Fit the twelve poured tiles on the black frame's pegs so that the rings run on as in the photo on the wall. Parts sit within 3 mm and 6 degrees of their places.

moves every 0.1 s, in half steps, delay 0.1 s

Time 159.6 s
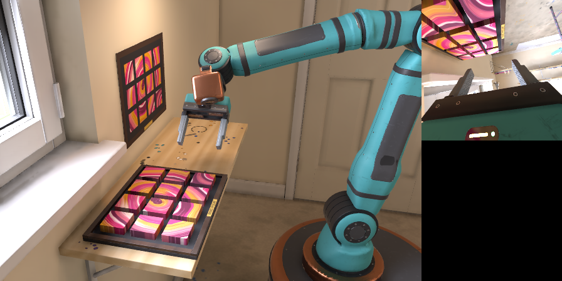C525 R492599448481563425597500476085

done
